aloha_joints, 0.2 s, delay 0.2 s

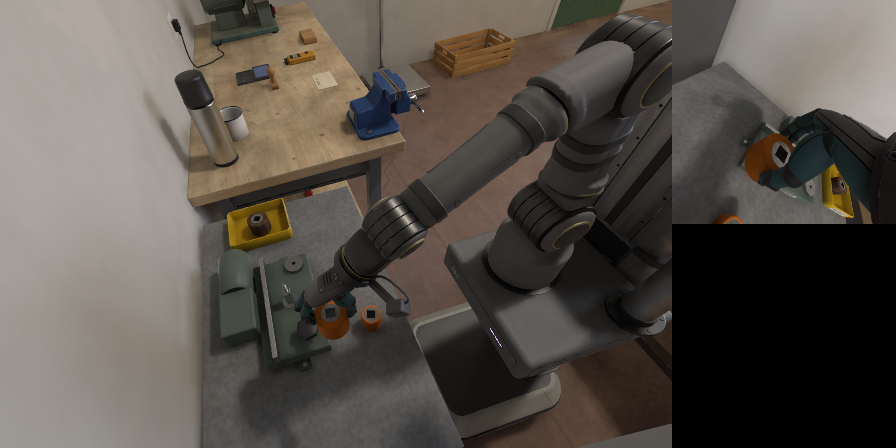R joints 0 -2 7 120 -22 28 34, 477 40 171, 0 1 -100, 98 -18 0, 49, tips 13 6 104, 17 68 105, 3 68 105. Torso joints 510. Base. Camera 474 278 672, -9 -64 -76, -96 27 -11
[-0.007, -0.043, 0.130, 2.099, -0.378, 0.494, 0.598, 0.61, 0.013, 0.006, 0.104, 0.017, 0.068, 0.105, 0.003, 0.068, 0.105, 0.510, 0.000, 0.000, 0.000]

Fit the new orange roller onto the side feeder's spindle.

[0.208, 0.182, 0.035, 1.846, 0.168, 0.475, -0.270, 0.43, 0.014, 0.027, 0.102, 0.017, 0.054, 0.103, 0.004, 0.060, 0.103, 0.510, 0.000, 0.000, 0.000]
